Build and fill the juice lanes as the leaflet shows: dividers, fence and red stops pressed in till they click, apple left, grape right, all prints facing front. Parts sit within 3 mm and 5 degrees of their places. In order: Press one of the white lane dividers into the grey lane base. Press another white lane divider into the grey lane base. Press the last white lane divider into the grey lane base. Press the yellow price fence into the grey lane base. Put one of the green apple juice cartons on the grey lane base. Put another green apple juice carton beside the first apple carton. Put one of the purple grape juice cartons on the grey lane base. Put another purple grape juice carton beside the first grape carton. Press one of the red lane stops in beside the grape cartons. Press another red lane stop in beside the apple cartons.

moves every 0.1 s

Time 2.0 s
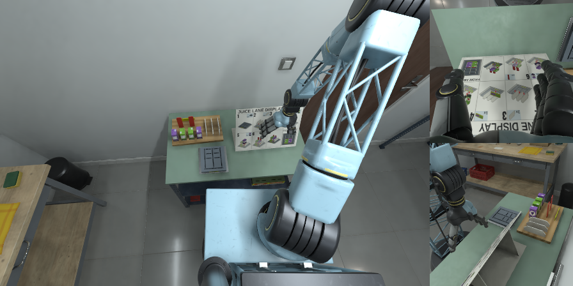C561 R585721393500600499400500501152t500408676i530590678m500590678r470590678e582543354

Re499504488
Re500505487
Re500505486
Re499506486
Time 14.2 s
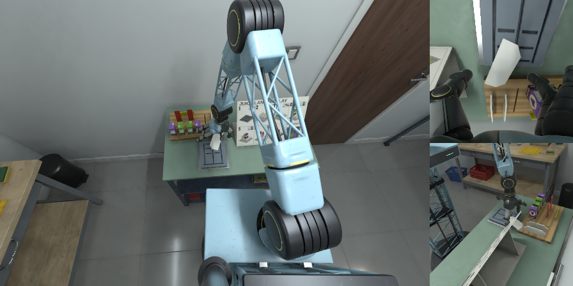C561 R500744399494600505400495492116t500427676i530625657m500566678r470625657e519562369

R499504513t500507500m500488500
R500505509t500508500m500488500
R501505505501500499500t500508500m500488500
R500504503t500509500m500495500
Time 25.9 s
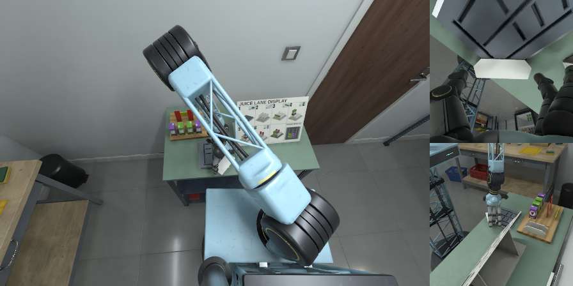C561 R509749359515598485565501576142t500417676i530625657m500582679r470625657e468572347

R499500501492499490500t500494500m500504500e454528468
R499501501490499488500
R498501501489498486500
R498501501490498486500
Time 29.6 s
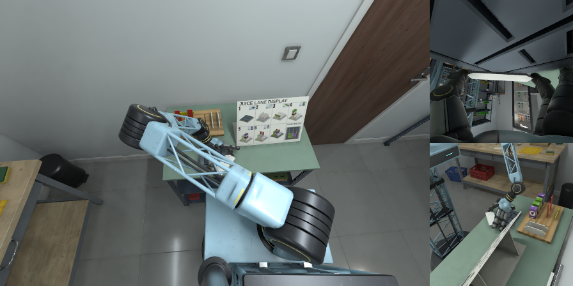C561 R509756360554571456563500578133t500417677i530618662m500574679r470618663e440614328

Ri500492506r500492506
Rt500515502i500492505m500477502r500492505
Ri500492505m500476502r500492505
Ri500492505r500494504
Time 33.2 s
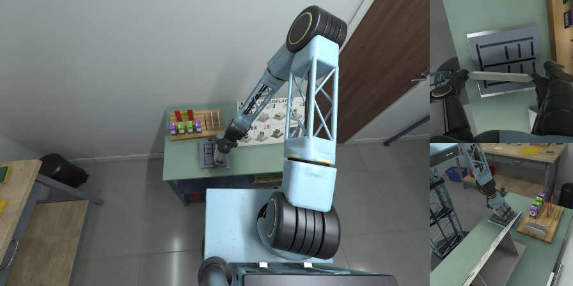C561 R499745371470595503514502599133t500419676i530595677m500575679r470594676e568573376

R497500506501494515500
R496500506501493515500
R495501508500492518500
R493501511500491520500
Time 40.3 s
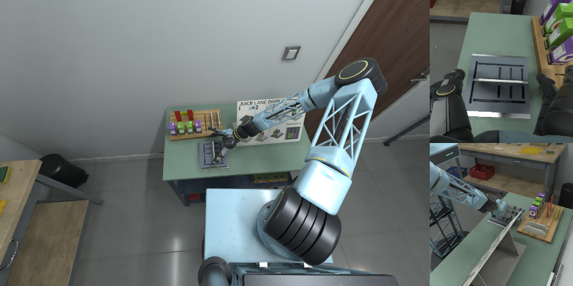C561 R493743378430571493491501600152t500409676i530624657m500588678r470623659e613604366

Rt500499500i500485511m500501500r500489508
Rt500498500i500473518m500502500r500478515
Ri500473516r500474514
Ri500479511r500482508
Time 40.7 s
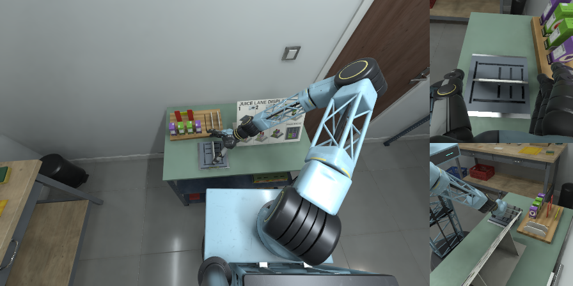C561 R493743378430571493491502600152t500407676i530602673m500590678r470600675e613604366

hold
Rr500498500
hold
R500500500500499500500t500502500i500497500m500497500r500498500
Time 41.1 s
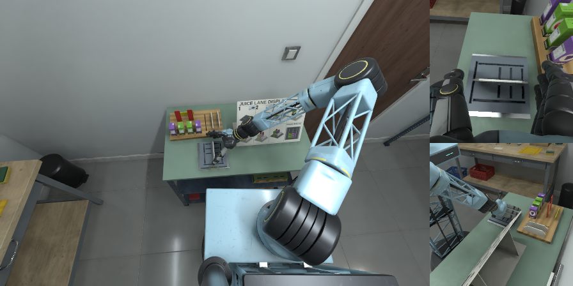C561 R493743378430571493491502600152t500407676i530591678m500590678r470591678e613604366

R500498501501494497500t500505500i500494500m500494500r500494500
R499496503502487493500t500508500i500491500m500491500r500491500
R497494505503480490500t500510500i500490500m500490500r500490500e442455522
R496493505505474487500t500511500i500490500m500490500r500490500e432455521
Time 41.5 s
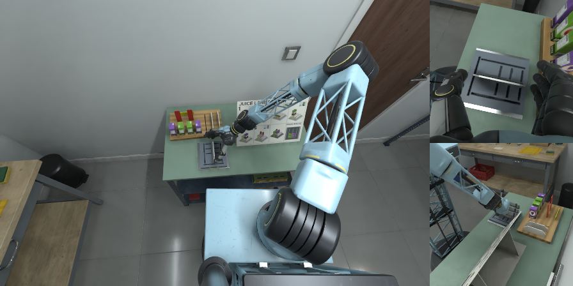C561 R493741379439577482471500596139t500417676i530580678m500579678r470580678e601594371

R498493505507471486500t500509500i500490500m500489500r500490500e428455517
R498493504508471486500t500507500i500490500m500489500r500489500
R497494502509473488500t500506500i500489500m500489500r500489500
R497494502509475489500t500506499i500488500m500489500r500489500
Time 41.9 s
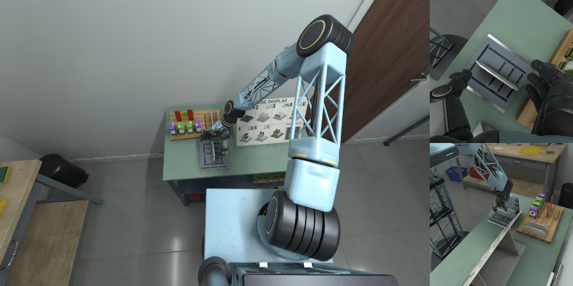C561 R493739380462589473437497578117t500426677i530567678m500566678r470567678e574578376

R499495500508478492500t500507499i500488500m500489500r500489500
R498496500507482494500t500508499i500488500m500488500r500488500
R499497499507485495500t500509500i500489500m500488500r500488500
R499497498507486495500t500510500i500488500m500488500r500488500
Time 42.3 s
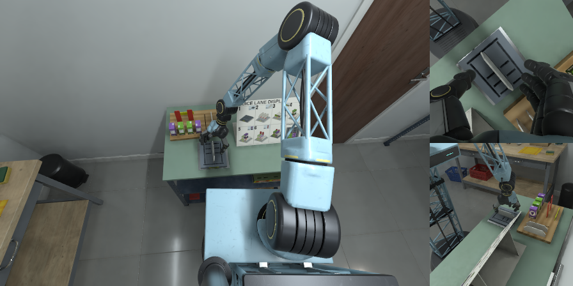C561 R492738380476594475420496559094t500434676i530553678m500552678r470553678e557570375

R498497498507485496500t500510500i500488500m500488500r500489500
R498498498507485496500t500511500i500488500m500488500r500489500
R499497497508484497500t500511500i500488500m500488500r500488500
R499498495509482497500t500511500i500488500m500488500r500488500
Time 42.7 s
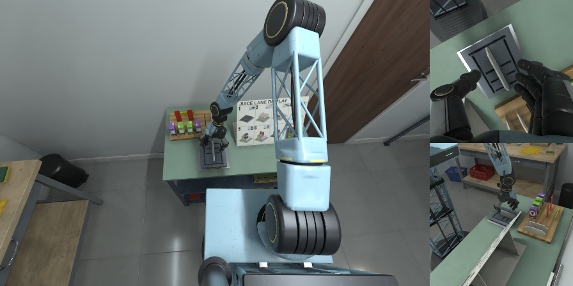C561 R492737379485597480408494540069t500446676i530539678m500538678r470540678e545564373

R498498495510480498500t500510500i500488500m500488500r500488500
R497499495510480498500t500511500i500488500m500488500r500488500
R498500496510482499500t500511500i500489500m500490500r500488500
R499502496509484499500t500512500i500495500m500495500r500494500
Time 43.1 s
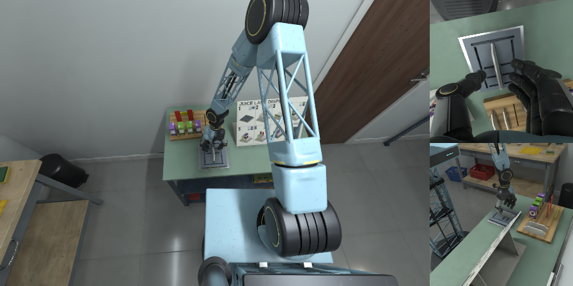C561 R492737377491599491401492513044t500457676i530526678m500525678r470526678e532558369

R500502497507486500500t500512500i500496500m500496500r500495500
R500502498506488500500t500512500i500498500
R501502500505491500500t500512500
R499502499504493500500t500503499i500497499m500498499r500497499
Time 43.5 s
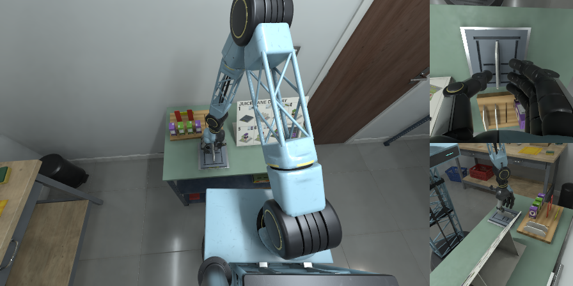C561 R492738377491600497400491497028t500471676i530523678m500523678r470523678e521556366

R500502499503495500500t500501500i500499500m500499500r500499500
R501501499502497500500t500502500m500501500
R500501500501498500500t500503500i500499500m500499500r500499500
Rt500510497i500495498m500496498r500495498
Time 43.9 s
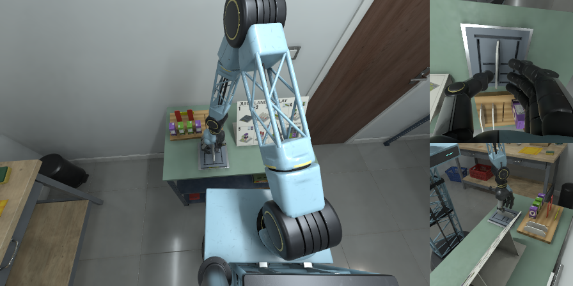C561 R491738377491600499401491492026t500472676i530522678m500522678r470522678e517556365

Rt500502500i500501500m500501500r500501500
Rt500502500i500501500m500500501r500501500
Ri500503501m500503501r500503501
Rt500500501
hold
R501503500
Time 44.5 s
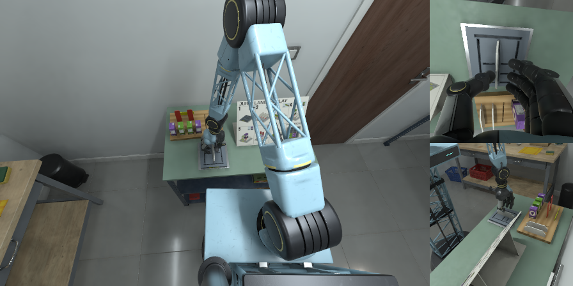C561 R492738377491600499401491492024t500475676i530522678m500523678r470522678e517556365

R502510501
R503516501
R502519501
R502515501
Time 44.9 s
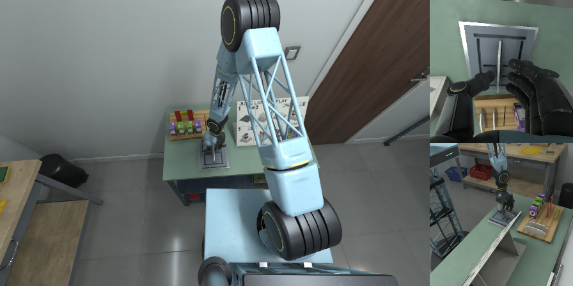C561 R492744377491600499401491492024t500475676i530522678m500523678r470522678e515560367

R501509500
hold
hold
Rt500503500i500498500m500498500r500497500
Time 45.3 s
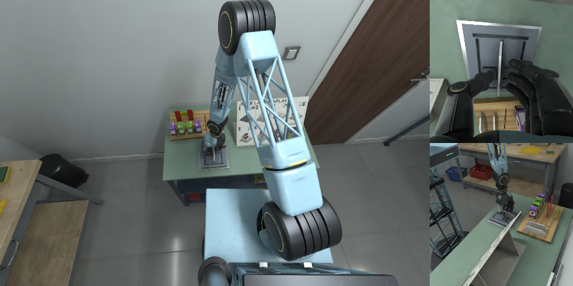C561 R493746378491600499401491492024t500475676i530522678m500523678r470522678e514563368

Rt500505500i500496500m500495500r500495500
Rt500505500i500495500
Rt500505500i500495500m500495500r500495500
Rt500505500i500495500m500495500r500495500
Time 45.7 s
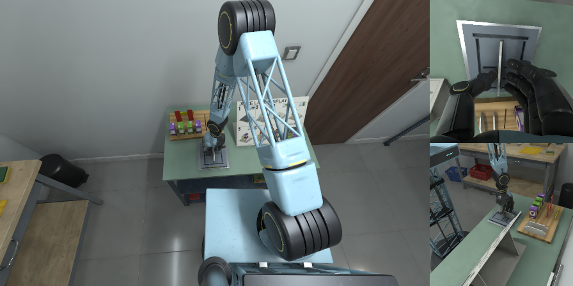C561 R493746378491600499401491492015t500480676i530518678m500518678r470517678e514563368

Rt500505500i500495500m500495500r500495500
Rt500505500i500495500m500495500r500495500
Rt500505500i500495500m500495500r500495500
Rt500505500i500495500m500495500r500495500
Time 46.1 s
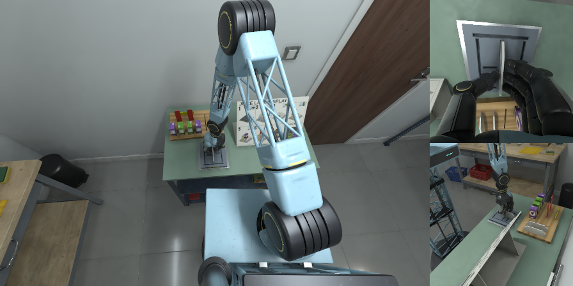C561 R493746378491600499401491492004t500485676i530513678m500513678r470512678e514563368

Rt500505500i500501500m500495500r500499500
Rt500503499i500498499m500499499r500498499
R501503500t500513494i500493497m500494497r500492497
R501506500t500522487i500486494m500488494r500486493
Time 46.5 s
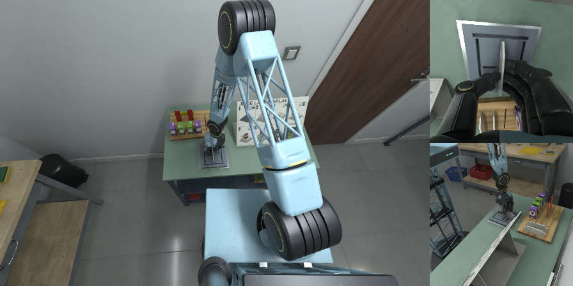C561 R493746378491600499401491492000t500488676i530512678m500512678r470511678e514563368

R501508500t500526485i500485493m500485493r500484493
R501509500t500524486
R501508500500501500500t500525486
hold
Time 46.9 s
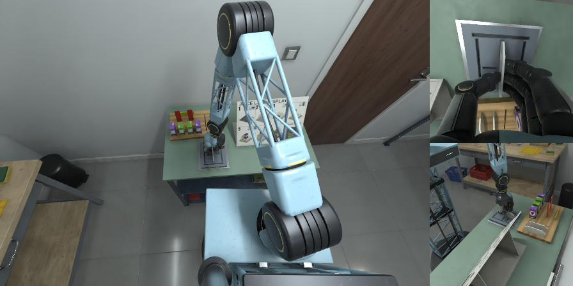C561 R492747378491600499401491492000t500490674i530511677m500511677r470510678e513563369

Ri500486495
hold
Rt500521489i500488496m500488496r500487495
R500507500t500509496i500495498m500495498r500494498
R500506500t500499500i500500499m500499500r500500501
R500505500500500500500i500501500m500501500r500501500
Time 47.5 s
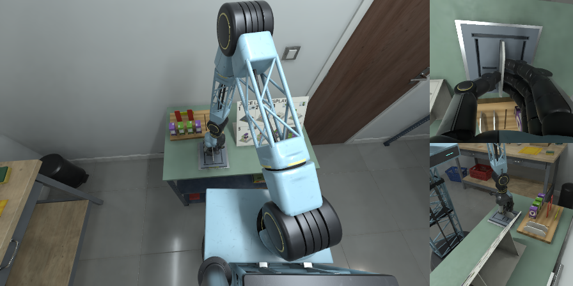C561 R492747378491600499401491493000t500488675i530512677m500511677r470512678e513563369

Rt500499500
R501502500i500501500m500501500r500501499
Rt500498500i500502500m500502500r500502500
R500499500t500496500i500504500m500504500r500504500
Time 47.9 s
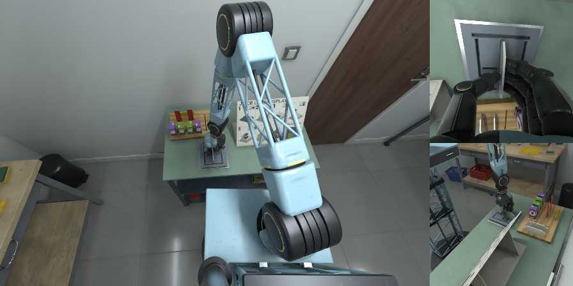C561 R493748378491600500401491493003t500487675i530514677m500514678r470514678e513564369

Ri500504499m500504499r500504499
Rt500496500i500503500m500503500r500503500
Rt500497500
Rt500497501
R500497499i500500501
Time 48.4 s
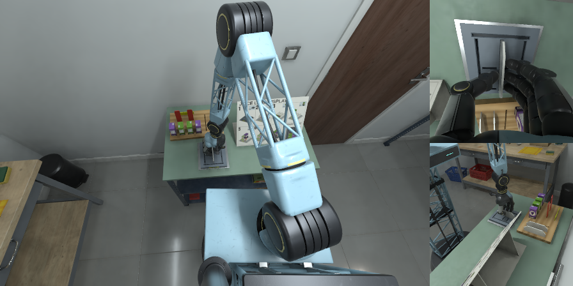C561 R493748378491600500401491493011t500482675i530517677m500517677r470517678e513564368

R500489499t500498501i500500501
R500483501
R501483505
R500487514
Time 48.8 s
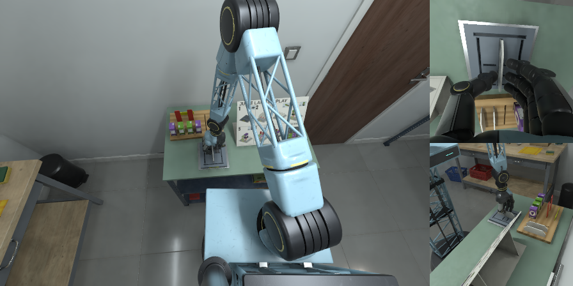C561 R493743378491600500401491493013t500481676i530517678m500517678r470517678e516559367

R498490528500500499500
R497491543500499498500
R497492554500499498500
R498494560500499497500
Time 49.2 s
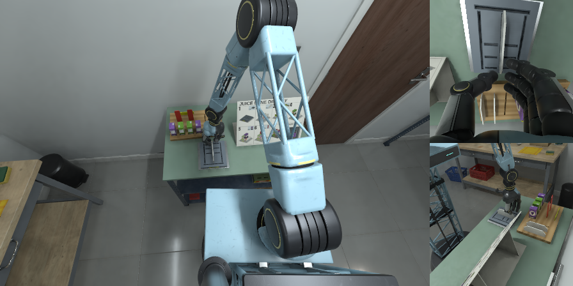C561 R492738394493600500401493491013t500481676i530517678m500517678r470517678e528560370

R498494562500499497500
R497494561501499497500
R499495560501499497500
R500496557501499497500
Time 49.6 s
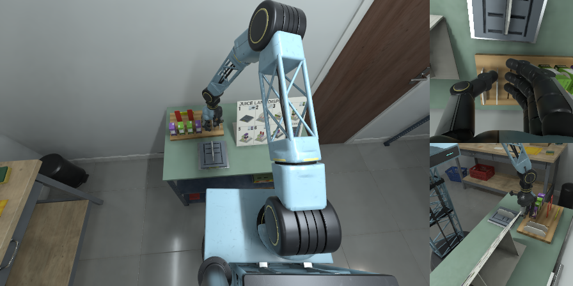C561 R491736415497600499401497490013t500481676i530517678m500517678r470517678e536569375

R500497550
R500500539501499499500
R501503526
R501505514
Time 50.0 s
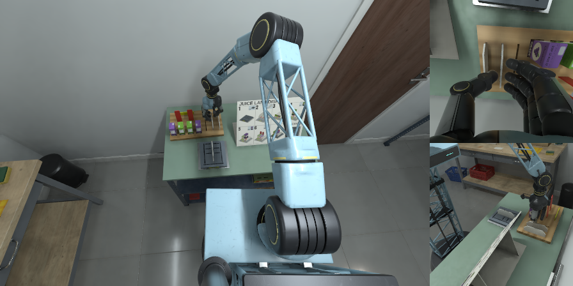C561 R491736435500600499401500489013t500481676i530517678m500517678r470517678e538577379

R500504506
hold
hold
hold
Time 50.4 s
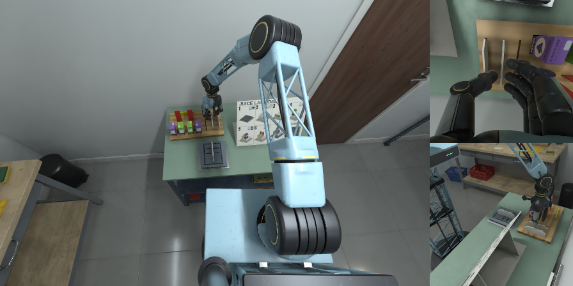C561 R491737437500600500401500489013t500481676i530517678m500517678r470517678e538578379

hold
R499508499
R499516499
R499520499
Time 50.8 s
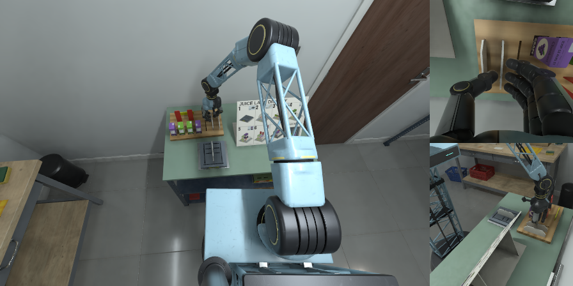C561 R491741436500600500401500489013t500481676i530517678m500517678r470517678e537581380

R500516501
R500513500
R500511499
R499508499
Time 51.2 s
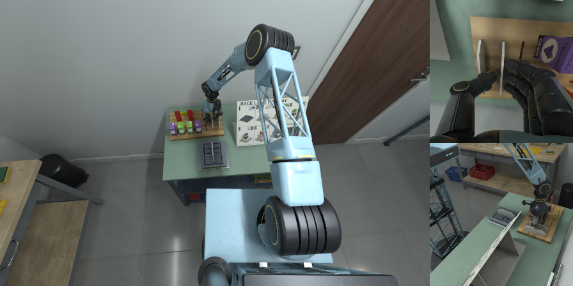C561 R491747436500600500401500489013t500481676i530517678m500517678r470517678e536585381

hold
hold
Rt500502500i500498500r500498500
R500500500t500505500i500495500m500496501r500495500
hold
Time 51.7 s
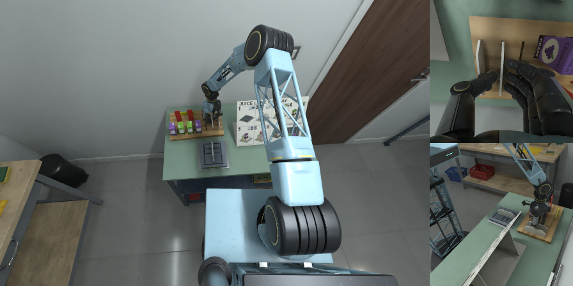C561 R490747436500600500401500489011t500482676i530516678m500517678r470516678e536586381

Rt500505500i500495500m500496500r500495500
Rt500505500i500495500m500494500r500495500
Rt500505500i500495500m500494500r500495500
Rt500499500i500499500r500499500
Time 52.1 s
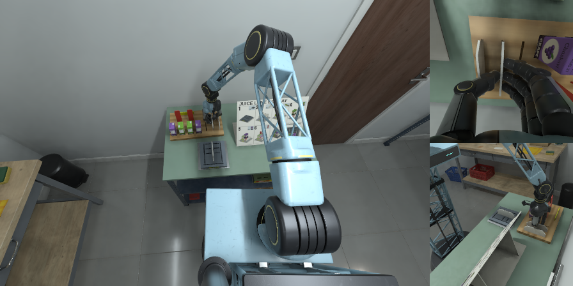C561 R490747436500600500401500489001t500487676i530511679m500511679r470511679e536586381

Rt500505498i500497499m500498499r500497499
Rt500516492i500492496m500493496r500492496
Rt500526486i500487494m500489494r500487494
Rt500528484i500486493m500486493r500485493
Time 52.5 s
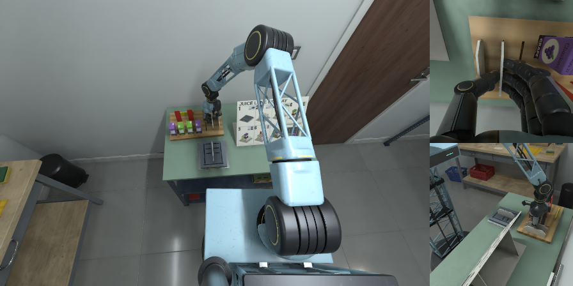C561 R490747436500600500401500489000t500488675i530510678m500510678r470510678e536586381

Ri500486494
Rt500526486
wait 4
R501499500
hold
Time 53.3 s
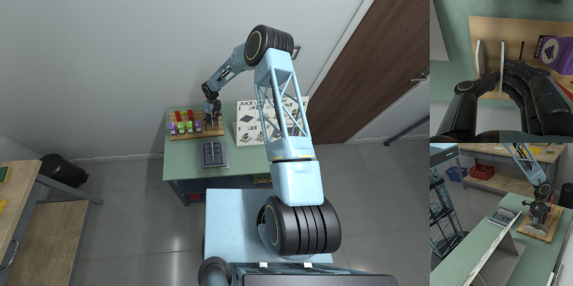C561 R490747436499600500401499489000t500488675i530510678m500510678r470510678e536586381

hold
hold
R501491500
R501483500
R502481497
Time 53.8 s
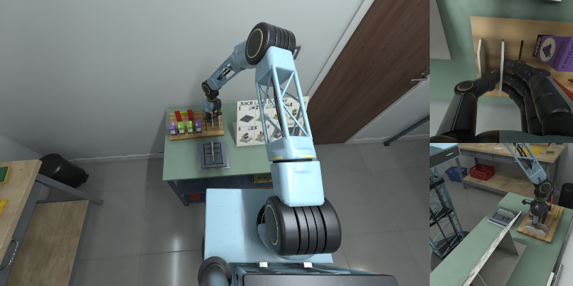C561 R491743436499600500401499489000t500488675i530510678m500510678r470509678e537583380

R503486490
R506490478
R509493463499501501500
R513495450499501502500
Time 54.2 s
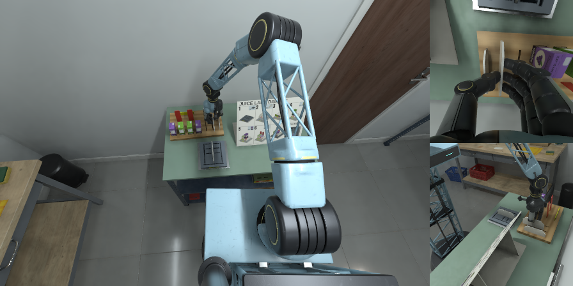C561 R493739428499600500401499489000t500489675i530510678m500510678r470510678e537575378

R516497443499501502500
R516498440499501503500
R516498439499501503500
R516497439499501503500
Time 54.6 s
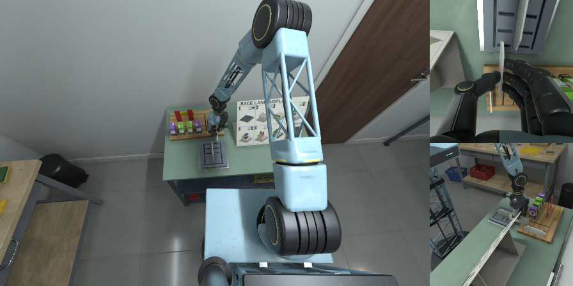C561 R499738405495600500401495491000t500489675i530510678m500510678r470510678e537563372

R516498441499501502500
R514499448498501502500
R511501457
R508504471499501501500
